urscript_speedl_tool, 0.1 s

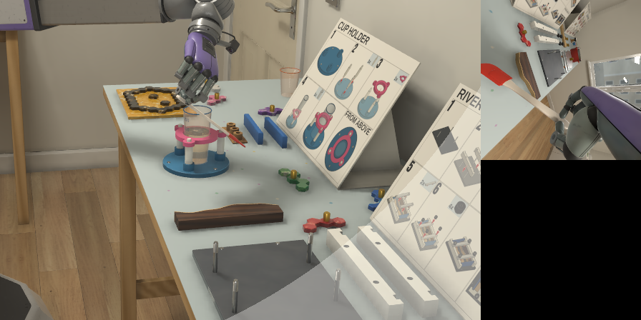R -92 471 1450, -54 81 -23, 41 2 -91, 0, tips 19 36 104, 20 58 104, 7 33 70, -8 29 64, -17 30 57. Base. Camera 659, 2 37 93, 100 -4 0

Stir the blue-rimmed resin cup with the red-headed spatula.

speedl(in_tool([-0.069, -0.092, -0.179, -0.22, -0.88, -0.27]), a=5)
rq_move(255)
set_thumb([0.000, 0.000, 0.000])
set_index([0.000, 0.000, 0.000])
set_middle([0.000, 0.000, 0.000])
set_ring([0.000, 0.000, 0.000])
set_little([0.000, 0.000, 0.000])
set_base([0.000, 0.000, 0.00])
